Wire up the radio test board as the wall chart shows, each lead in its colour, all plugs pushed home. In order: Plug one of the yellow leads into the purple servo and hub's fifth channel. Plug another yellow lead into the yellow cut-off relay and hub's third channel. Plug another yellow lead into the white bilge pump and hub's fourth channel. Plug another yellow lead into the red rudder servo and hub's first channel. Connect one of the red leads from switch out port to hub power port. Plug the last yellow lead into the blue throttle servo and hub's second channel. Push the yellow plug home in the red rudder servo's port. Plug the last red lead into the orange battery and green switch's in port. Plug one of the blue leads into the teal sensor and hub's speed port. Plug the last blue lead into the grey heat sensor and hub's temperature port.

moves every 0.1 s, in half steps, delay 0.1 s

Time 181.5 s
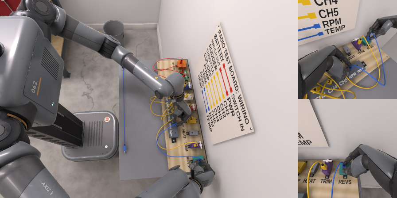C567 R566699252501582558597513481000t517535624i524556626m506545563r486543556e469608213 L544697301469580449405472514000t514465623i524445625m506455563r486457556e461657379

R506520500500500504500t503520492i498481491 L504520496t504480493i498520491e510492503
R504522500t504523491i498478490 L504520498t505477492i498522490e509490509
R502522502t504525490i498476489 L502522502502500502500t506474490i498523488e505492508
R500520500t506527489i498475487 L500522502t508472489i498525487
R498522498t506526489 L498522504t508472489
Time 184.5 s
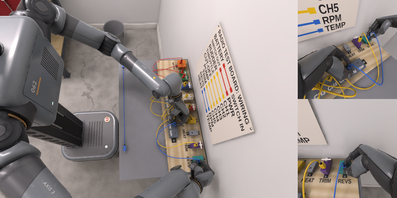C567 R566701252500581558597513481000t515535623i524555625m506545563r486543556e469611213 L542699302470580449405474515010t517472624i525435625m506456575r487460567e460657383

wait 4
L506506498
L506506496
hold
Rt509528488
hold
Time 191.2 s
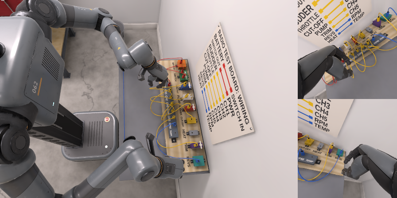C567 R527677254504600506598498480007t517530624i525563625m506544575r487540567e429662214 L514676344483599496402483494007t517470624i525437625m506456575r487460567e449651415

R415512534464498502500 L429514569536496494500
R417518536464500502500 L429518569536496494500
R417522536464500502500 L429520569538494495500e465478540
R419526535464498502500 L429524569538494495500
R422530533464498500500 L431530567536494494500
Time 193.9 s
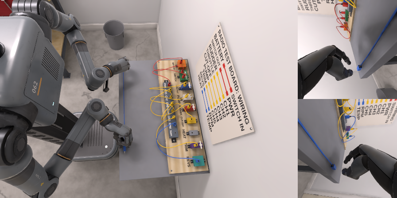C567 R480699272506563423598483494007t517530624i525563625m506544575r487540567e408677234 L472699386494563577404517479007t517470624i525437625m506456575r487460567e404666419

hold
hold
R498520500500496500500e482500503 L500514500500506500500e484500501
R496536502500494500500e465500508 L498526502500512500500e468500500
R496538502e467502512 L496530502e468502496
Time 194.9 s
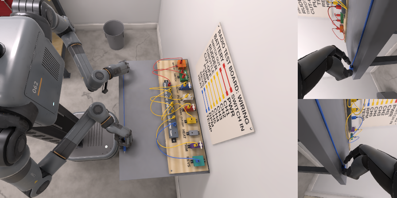C567 R479709272508563423599483496007t517530624i525563625m506544575r487540567e400678238 L471707387498563578403516484007t517470624i525437625m506456575r487460567e395668416

Le490504493
hold
Rt501498500
Rt501503500i500497500 Lt500497500i500502500
Rt501505500i500495500 Lt500495500i500504500
Ri500494500 Lt500495500
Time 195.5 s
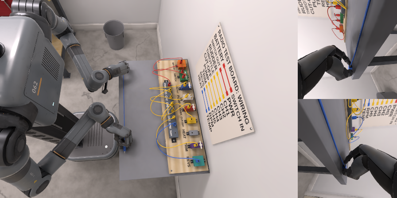C567 R479709272508563423598483496005t516532623i525563625m506544575r487540567e400678238 L471707387498563578403517484006t517468624i525437625m506456575r487460567e394668416

Rt500504500i499493499 Lt500495500i500505500
Rt500504500i499492499 L500502500t500496500i500506500
Rt500499500i499494499 Li500507500
Rt501508497i499487495m500500498r500500499 Lt501492497i499510496m500500499r500500499
Rt502518493i498478490m500500497r500500497 Lt502482493i498519491m500500497r500500497
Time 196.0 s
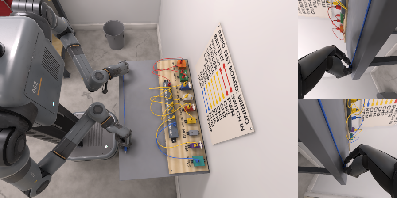C567 R479709272508563423598483496000t517535624i525560626m506544575r487540567e400678238 L471707387499563578403517485000t517464624i525440626m506456575r487460567e394668416

Rt504525489i498473486m500500497 Lt503475489i498526487
Rm500500497r500500497 Li498525488m500500497r500500497
Rm500500497r500500497 Lt507477490i498525488m500500497r500500497
Rm500500497r500500497 Lm500500497r500500497
Rt508522491m500500497r500500497 Lm500500497r500500497
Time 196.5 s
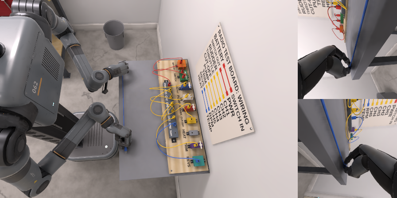C567 R479709272508563423598483496000t513539622i524557625m506544570r487540562e400678238 L471707387499563578403517485000t512460622i525442625m506456570r487460562e394668416

hold
Rm500500497r500501497 Lt509478491m500500497r500499497
hold
R500502500t509522491m500500497r500501498 L502500500498498500500t510478491m500500497
R508494501508498503500 L514488501492496497500r500499499e493504489
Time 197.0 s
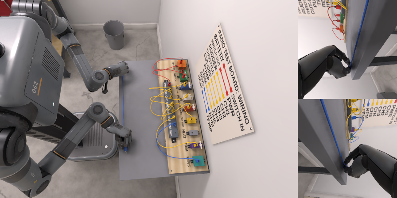C567 R479709272508563423598483496000t513538622i524557625m506544565r487541558e400678238 L472707387498563577403517484000t513461622i525442625m506456565r487459558e394668415

R518484501518498503500 L530472500482494495500e487510481
R530468500526498504500t509520492i498477489m500501499r500501499 L548452495475492490500t509484494i499519492m500499499r500499499
R538456501532498504500t508512496i499484494m500501499 L563434490471490488500t509491497i499512495m500499499r500499499
R544448503534498504500t508509497i499487495r500501499 L573426481469488486500
R546444503534498504500t507510497i499487495 L578426471467488486500
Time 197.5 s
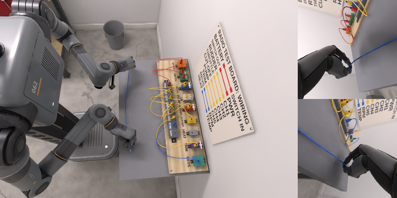C567 R488701273506580440599488494000t516537623i524558625m506545563r486542556e401678238 L485694384499579561406520472000t518463623i525441625m506455563r486457556e398673409

R548442501534498504500t505511497 L579432459469488488500t503488496
R548444501534498504500 L578440447469488488500
R548446501534500504500 L576448439469488486500e585516434
R548446501534500502500 L577454435467488486500t503487496i499513495e583508434
R550448503534498502500 L575462431467488486500t503484495i498516494e577500429
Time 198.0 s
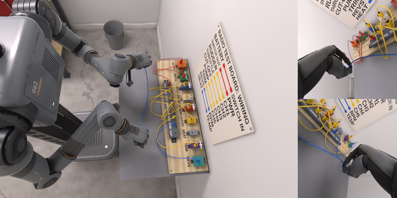C567 R501687275503595469599494491000t518535623i524558625m506545563r486543556e410681245 L506680369504594534413520455000t518463623i525441625m506455563r486457556e420679392

R554452506534498504500 L575468427467488486500t504481493i499518492e572492439
R556458506534498504500t502513496i499488495e562500524 L573474423469488486500t504479492i498521491e566486442
R558462508534498504500e566492503 L571478423469488486500t505477490i498523489e558484440
R560466508534498502500t503514496i499487495e567488495 L572484419467488486500t506475489i498525488
R564472508534498502500e561486492 L570486419467488486500
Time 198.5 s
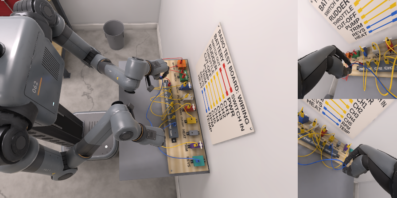C567 R516677278499600500600501492000t517536623i524558625m506545563r486543556e427680250 L526673348513599506421514440000t516462623i525442625m506455563r486457556e437675374

R565482513534498502500t504516494i499484493e554486504 L568492416467488486500
R567494515534500504500t504518493i498481492e546486501 L568496416467488484500e544472469
R567510517534500504500t504520492i498479491e536488494 L568504416467488484500e552466496
R563524516534498502500t505523491i498477489e524492500 L568508418467488486500e556462504
R555540514534498502500t506525489i498474487e510498503 L566514416467488486500e554460502
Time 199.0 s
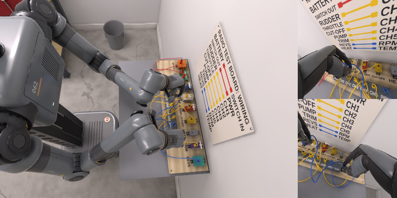C567 R534677283494595531600508494000t516537623i524558625m506545563r486543556e439677250 L545673324526594479430503429000t516462623i524442625m506455563r486457556e451667366

R545552511534500502500e499498490 L566520414467488486500e550456499
R536564506534500502500e489502491 L562532416467488486500e546456495
R524570502534500504500 L557542424467488486500e539460493
R514564501530500504500 L544550445473490488500e524474494
R506550500522500502500e484504493 L528548466479492491500e507490490
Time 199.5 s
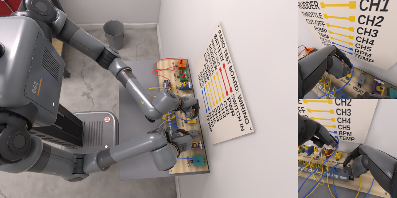C567 R542692285491581559599513498000t514538623i524557625m506545563r486543556e437677250 L562681302540581458438490422000t515462623i524442625m506455563r486457556e462656364

R502532500e489502487 L513538485486496493500
R498516498t505523490i498474487 L502522494
R498506500500500500500t505520492i498476489 L498512500t508479492i498522490
Rt505513496i499484494 Lt508486495i499515494
Rt506509497i499487495 Lt507489497i499512496
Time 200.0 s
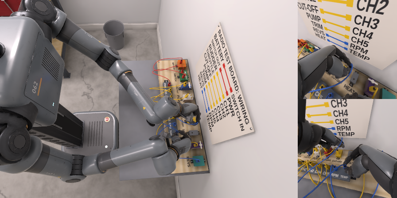C567 R542696286490578562599513499000t512538622i524557625m506545563r486543556e436678248 L563686300543578454439487422000t517462623i525442625m506455563r486457556e461656363

hold
L500500500t504488496
Rt505511497 Li499513495
hold
R500504502497500508500
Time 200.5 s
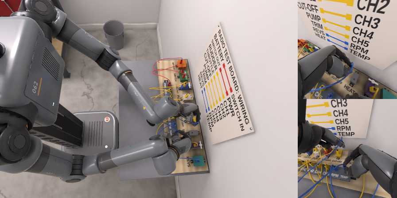C567 R542696285490578562599513499000t513536623i524557625m506545563r486543556e436678248 L563687300543578454439487422000t519463624i525441625m506455563r486457556e461656363

R498506504495500518500
R498508504493500522500
R500508504493500520500
R502506502493500520500
R504502502493500518500
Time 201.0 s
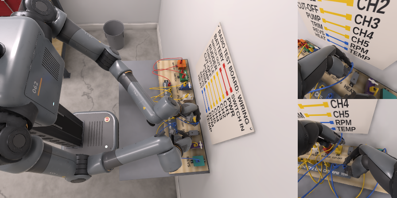C567 R541698286478578558596528498000t513536623i524556625m506545563r486543556e441676248 L564687300543578454439487422000t518463624i525441625m506455563r486457556e461656363

R502502502495500512500
hold
Lt502488496i499512495
hold
hold
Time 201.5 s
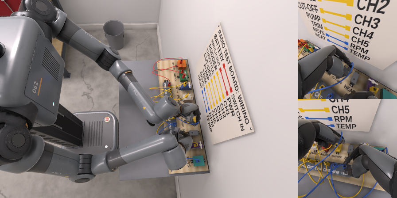C567 R542698286473578556594535497000t513536623i524556625m506545563r486543556e445674248 L563687300543578454439487422000t518463624i525441625m506455563r486457556e461656363

hold
R504500500500500498500
R506500500500500496500
R504500500500500496500
R500504500
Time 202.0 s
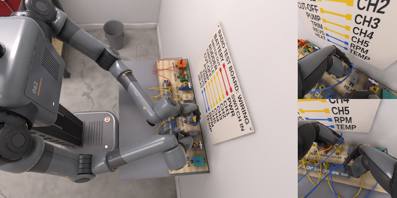C567 R543698286474579556594533497000t513536623i524556625m506545563r486543556e445674248 L563687300543578454439487422000t517463623i525441625m506455563r486457556e461656363

R500506500
R500510502
R502512504500500502500
R504514504500500504500t505513496i499486495
R504516502498500504500t505516495i499484493
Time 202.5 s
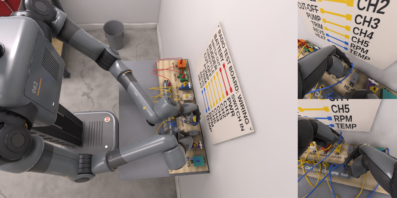C567 R543700287474578556594534497000t514536623i524556625m506545563r486543556e446674249 L563686300543578454439487422000t517463623i525441625m506455563r486457556e461656363

R502518502498500504500t505519494i499482492
R502518502t505521492i498480490
R500520502t506524491i498479490
R498516500500500502500t507527489i498477488
R496512500
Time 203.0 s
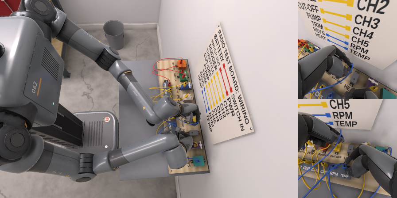C567 R543702287473578556594535497000t510536623i524553624m506545563r486543556e446673249 L563686300543578454439487422000t517463623i525441625m506455563r486457556e461656363

R500514500
R502514500
R504514502
R506514504
R504514506
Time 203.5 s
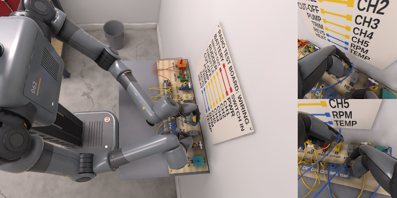C567 R543703287472578556593535497000t508535623i524550623m506545563r486543556e447673249 L563686300543577454439487422000t517463623i525441625m506455563r486457556e461656363

R500514506
R498514504
R500514502
hold
hold
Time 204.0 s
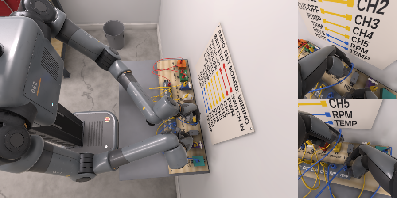C567 R543703287472578556593535497000t507535622i524550623m506545563r486543556e447673249 L563686300543577454439487422000t517463623i525441625m506455563r486457556e461656363

hold
R494508500500500496500
R490502497502500494500
R488502497t510519494i499489494m500499503r500499502
R488504497t510504499i500503500m500498507r500499505
R490504497500500500500t508493501i501512501m500501508r500500507
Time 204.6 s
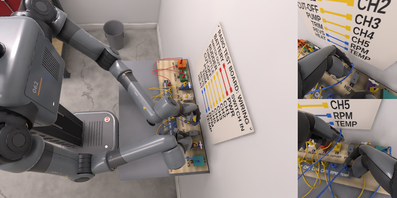C567 R542702287475579556594533497000t507537622i524552623m506544565r487542557e444675249 L564687300543578454439487422000t517463623i525441625m506455563r486457556e461656363

R494506496t508490502i501512502m500499507r500500507
R498502498t507490501i501510501m500500505r500499505 Lt502488496i499511496
Rt503495501i500505501r500498503
R500500502t501499500i500501500r500499502
Rt499501500i500498500
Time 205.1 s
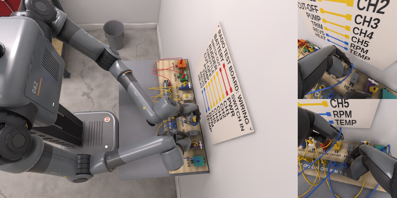C567 R541703286475579556594533497012t518527624i525567625m506544574r487540566e443675248 L563687300543578454439487422000t516463623i525441625m506455563r486457556e461656363

R500498502500500498500t500503500
R498488498505500488500t500501500
R496478498507500478500
R494472498510500473500
R494474498510500475500
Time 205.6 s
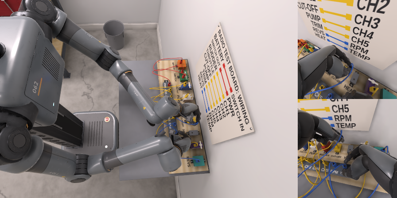C567 R541700286483579559597523498009t517528624i525565625m506544575r487540567e438677248 L564687300543578454439487422000t516463623i525441625m506455563r486457556e461656363

R496484498507500484500
hold
hold
Rt500503500i500496500
Rt500505500i500494500
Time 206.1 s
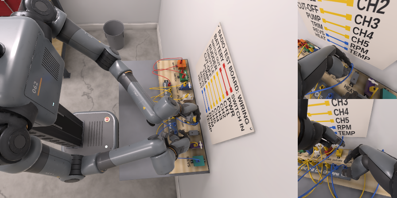C567 R541697286491578562599513499009t517528624i525564625m506544575r487540567e435678248 L564687300543578454439487422000t516463623i525441625m506455563r486457556e461656363

Ri500494500
Rt500505500i500494500
Rt500504500
Rt500508498i499491497m500500499r500500499
R500500500t500502500i500499500m500500501r500500499
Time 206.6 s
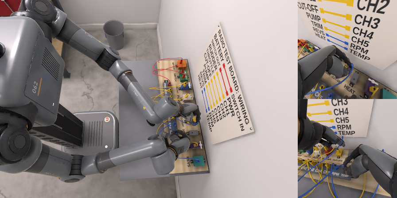C567 R541697286491577563599513499000t517535624i524556625m506544575r487540567e435678248 L563687300543578454439487422000t516463623i525441625m506455563r486457556e461656363

R504500500i500501500r500499500
R506502502m500500501r500500501 Lt504488496
R506508502t500501500
R504512500
R502516500
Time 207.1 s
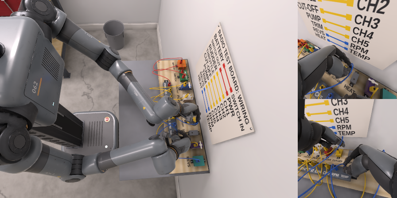C567 R542698286491577563599513499000t518536624i524556625m506544575r487540567e436678248 L563687300543578454439487422000t516463623i525441625m506455563r486457556e461656363

R502520498
R502520500t499502499
R500520500
R500510502t500504499i500497499
R498504502i500496498
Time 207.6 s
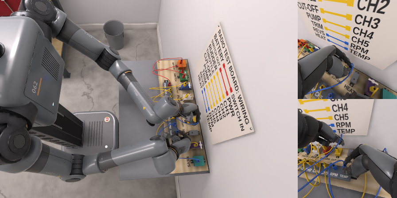C567 R543701286490577563599513499000t516534624i524558626m506544575r487540567e435678249 L563687300543578454439487422000t516463623i525441625m506455563r486457556e461656363

R496502500t501505499
R498502496t501505499i500495499
R500502498i499496499
R502502500t501509497i499492497m500500498r500500498
R502502502t502514496i499487495m500500497r500500497
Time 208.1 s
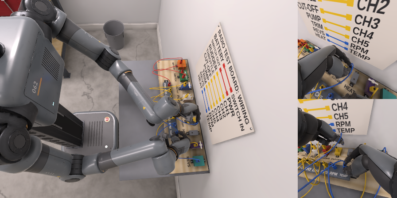C567 R542701286491577563599513499000t516535624i524558625m506544575r487540567e435678248 L563687300543578454439487422000t516463623i525441625m506455563r486457556e461656363

Rt502513496i499489496m500500497r500500497
Rt502514496i499488496m500500497r500500497
Rm500500497r500500497
Rt502513496m500500497r500500497
R500502502t502511497i499490496m500500497r500500497
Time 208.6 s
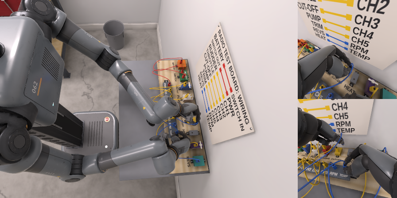C567 R542701286491577563599513499000t515536624i524557625m506544570r487540562e435678249 L563686300543578454439487422000t516463623i525441625m506455563r486457556e461656363

R498502504t502510497i499491497
Rt502506498i499495498m500499500r500500501
Rt502498499i500502499m500500504r500500504
Rt502493500i501506500m500500506r500500506
Rt502493500i501507500m500500506r500500505 Lt505488496
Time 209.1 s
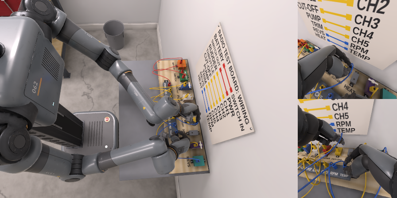C567 R542701286491578562599513499001t516534623i525559625m506543571r487540563e435678249 L563687300543578454439487422000t516463623i525441625m506455563r486457556e461656363

Rt501494500m500500503
Rt500498500i500502500
hold
hold
hold
R502498498500486500500t500503500i500498500
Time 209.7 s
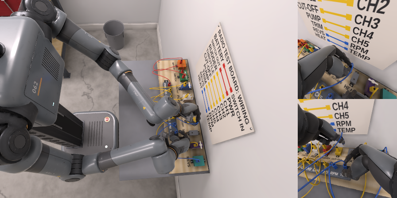C567 R542701286491577562599513499010t517528624i525565625m506543575r487540567e435678249 L563687300543578454439487422000t517463623i525441625m506455563r486457556e461656363

R504496496500476500500t500509498i499492498m500500498r500500498
R504496494500482500500t500503499i500497499m500501500r500500499
R502498496500492500500t500499500i500501500m500500501r500500501
Rt499496501m500500501
Rt500497501i500502501r500500501
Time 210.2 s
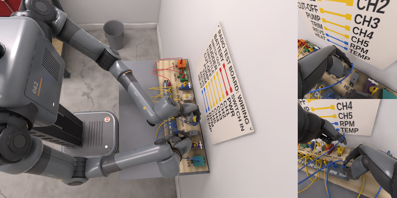C567 R543701285483577561599513511005t517531623i525562624m506544575r487540566e439676246 L564687300543578454439487422000t517463623i525441625m506455563r486457556e461656363

hold
Rt500505500i500496500
Ri500495500
Rt500505500i500495500
R498500502t500504500i500495500
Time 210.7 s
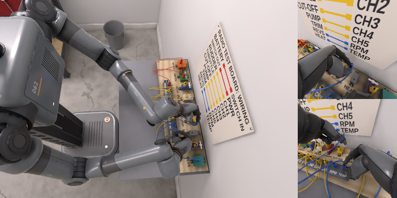C567 R543701285483577561599513511002t517533623i525559625m506544575r487540567e439676246 L564687300543578454439487422000t517463623i525441625m506455563r486457556e461656363

Rt501504499i500495498
Rt502515495i499485494m500500497r500500497
Rt503525491i498476489
Rt503527489i498474487m500500497r500500497
Ri498475488m500500497r500500497
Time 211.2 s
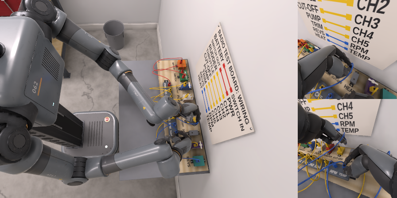C567 R542701286483577561599513511000t516535623i524556625m506544573r487540565e439676246 L563687300543578454439487422000t517463623i525441625m506455563r486457556e461656363

Rm500500497r500500497
Rm500500497r500500497
Rm500500497r500500497
hold
R502502502m500500497r500501497
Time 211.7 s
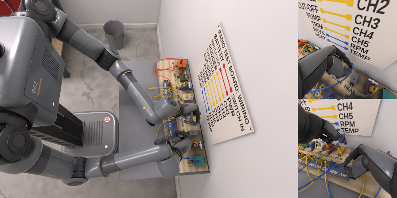C567 R542700286483577561599513511000t512536623i524555625m506544568r487540560e439676246 L563687300543578454439487422000t517463623i525441625m506455563r486457556e461656363

R504502504
R506504506
R506506504m500501498r500501499
R504510504
R504512504 Lt503487496
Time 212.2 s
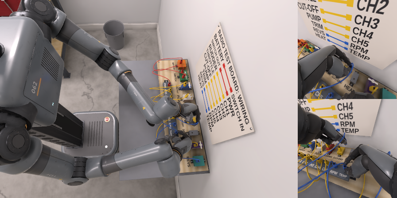C567 R543701286483577561599513511000t512536623i524555624m506545564r487542557e440676246 L563686299543578454439487422000t517463623i525441625m506455563r486457556e461656363

R504516504
R504518506
R504518506
R504518506
R503518508
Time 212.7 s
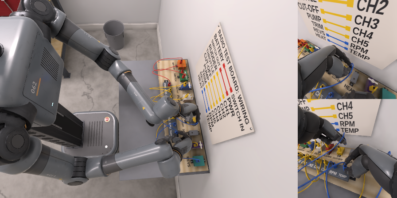C567 R543701286483577561599513511000t511536623i524554624m506545564r487542557e440676246 L563686299543577454439487422000t517463623i525441625m506455563r486457556e461656363

R499518508
hold
R498518506
R498518504
R502520504
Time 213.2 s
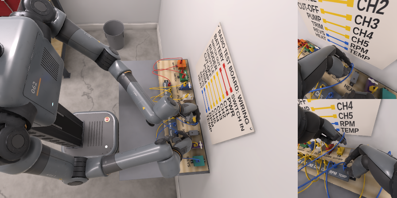C567 R543701286484577561599512511000t510537623i524554624m506545564r487542557e440676246 L563686300543578454439487422000t517463623i525441625m506455563r486457556e461656363

hold
R502520506
R501520508
hold
R500518506
hold
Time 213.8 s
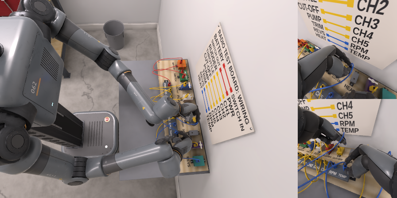C567 R543701286484577561599512511000t510536623i524554624m506545564r487542557e440676246 L563686299543577454439487422000t517463623i525441625m506455563r486457556e461656363

hold
hold
R499518510
R497516512
R497516514
R497516516
